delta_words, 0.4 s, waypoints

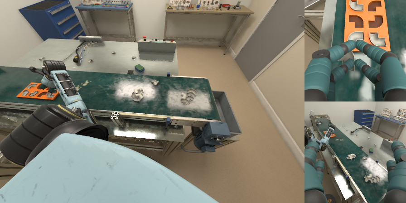R 342 27 93, -76 16 63, 63 -9 77, 112, tips 19 -66 131, 19 66 131, -19 66 131, -19 -66 131. L -626 461 428, -72 70 6, 9 0 100, 0, tips 19 7 131, 19 -6 130, -19 -8 131, -19 6 130. Base. Head 30 55. Camera 560, 0 82 57, 100 0 0

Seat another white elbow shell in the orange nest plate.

R left 1 L right 0t500498500i500503499m500504498r500497499 B496512500 E501500
